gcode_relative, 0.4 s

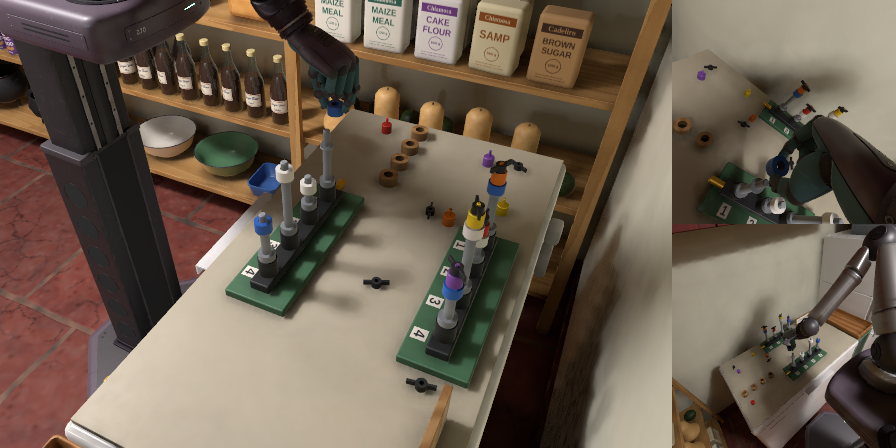R 450 82 244, 3 0 -100, 100 7 3, 12, tips 15 27 124, 16 63 126, 7 45 63, -10 42 56, -22 42 51. Base. Camera 870 -681 739, -36 66 -66, 88 48 0

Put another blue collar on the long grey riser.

G91 G1 X-3.5 Y-3.8 Z-12.2 A0.1 B-0.1 C-0.4 S0.0
